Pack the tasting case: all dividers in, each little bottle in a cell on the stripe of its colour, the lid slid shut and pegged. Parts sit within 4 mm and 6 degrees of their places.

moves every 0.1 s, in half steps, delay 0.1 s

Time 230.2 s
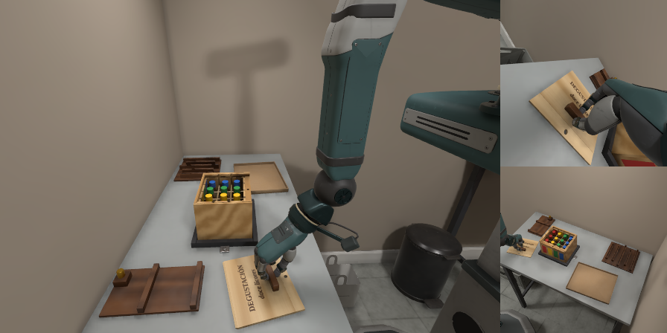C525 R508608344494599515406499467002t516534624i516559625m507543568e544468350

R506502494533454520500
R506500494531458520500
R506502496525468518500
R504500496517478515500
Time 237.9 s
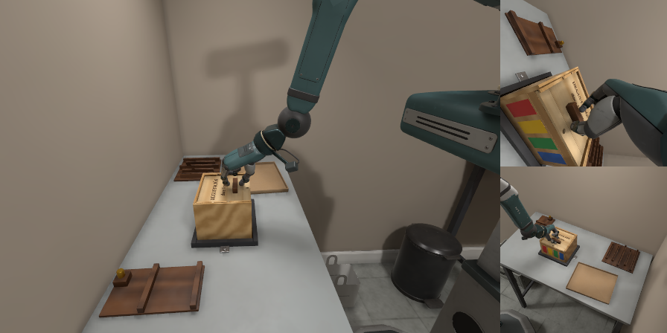C525 R485580397481590539403489478013t515527625i515566626m507543572e552451379

R502464500
R502470500t500501500
R500482500
hold
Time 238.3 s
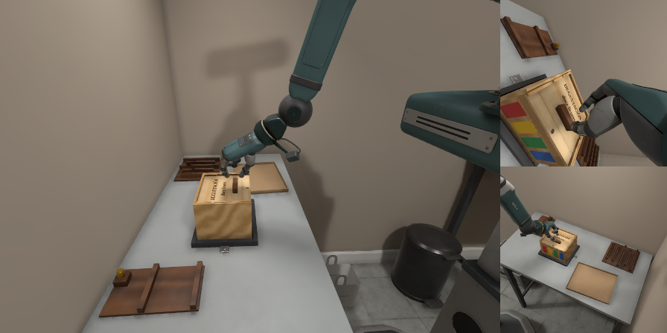C525 R485573397481590539403489478013t515527625i516566626m506543574e555446378

hold
hold
B501500503
B505500512
B510500526
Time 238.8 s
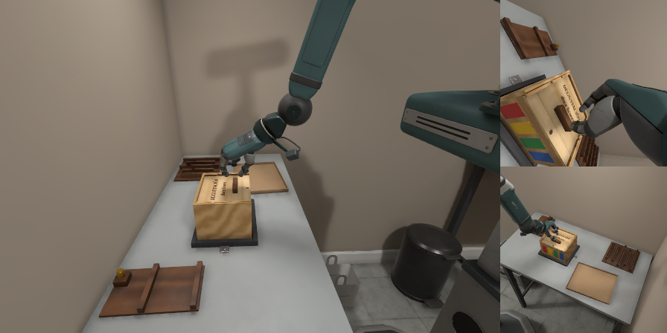C525 R485573396481590539403489478012t515528625i516566626m506543574e555445378

R500500500 B515501540
B519501552
R500500498 B523501562
B526502569
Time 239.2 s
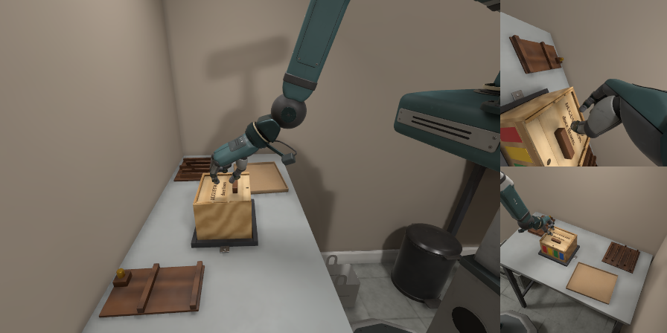C525 R478573385476590536407489466012t515528625i516566626m506543574e551445376

B528502575
R500500498 B529502576
R500500498 B529502576
B528502574
